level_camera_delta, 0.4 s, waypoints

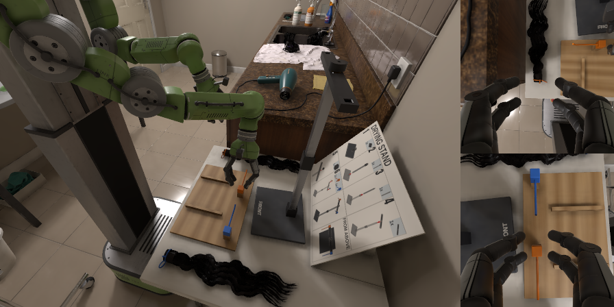R 35 550 492, -12 92 -38, -96 -1 28, 32, tips 18 -24 146, 18 24 147, -18 24 147, -18 -24 147. L -40 431 734, 36 93 -1, -29 10 -95, 52, tips 19 34 147, 18 -34 146, -18 -34 146, -18 34 146. Base. Camera 650, 0 65 76, 100 0 0

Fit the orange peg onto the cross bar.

R501544497500500499500t500501500i500500499m500500499r500500499 L500500500500500500501t500500500i500500500m500500500r500500500 B500500500
